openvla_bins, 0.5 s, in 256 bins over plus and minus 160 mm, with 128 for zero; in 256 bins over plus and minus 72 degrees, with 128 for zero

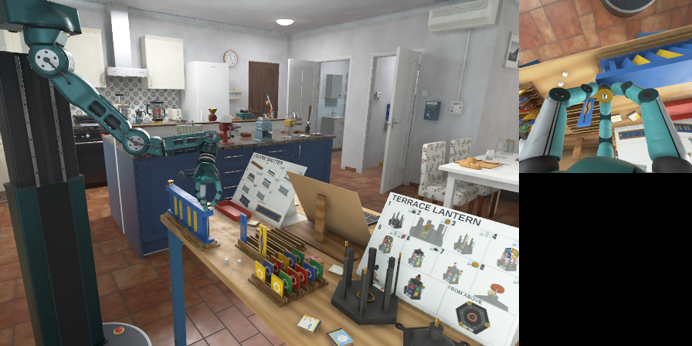R -198 117 1178, -1 97 25, 12 -25 96, 22, tips 0 -21 153, 16 9 152, -16 9 152. Base. Camera 589, 2 -97 -25

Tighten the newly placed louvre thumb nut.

128 128 128 129 45 107 51 128 124 128 131 130 128 125 130 128 128 128 128
